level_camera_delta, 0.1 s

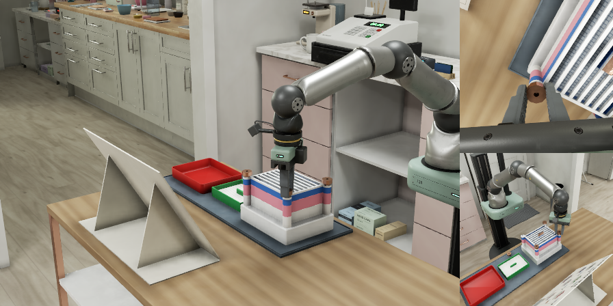R 126 619 1500, 0 100 0, 38 0 92, 24. Base. Camera 771, -1 33 94, 100 2 0

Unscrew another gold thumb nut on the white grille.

R501500500500443500476
